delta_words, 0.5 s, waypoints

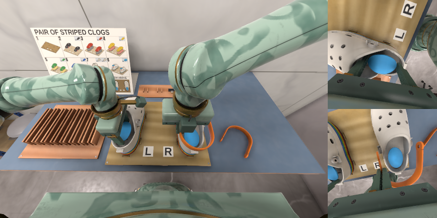R 51 314 142, -1 100 -1, 100 1 -1, 3. L -145 365 162, 0 100 -4, 1 -4 -100, 79. Base. Head 0 55. Camera 457, 0 82 57, 100 0 0

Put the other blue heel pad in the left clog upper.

R right 0 close 3 L down 18 tipaway 0 open 4 B500500500
